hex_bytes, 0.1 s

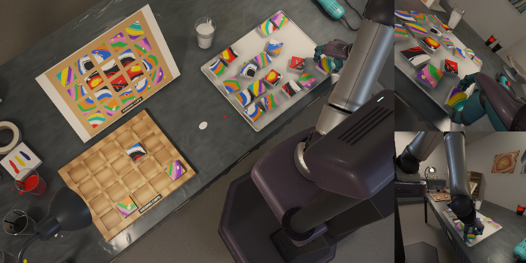R 463 1424 764, 0 100 0, -75 0 66, 58, tips 15 10 124, 24 83 125, 6 84 125, -10 40 66, -21 39 60. Base. Camera 1448, 0 94 34, 100 0 0

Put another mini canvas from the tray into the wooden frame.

8008008008008008007357FC8468007FF7C38008027B8801800800800800800800800800800
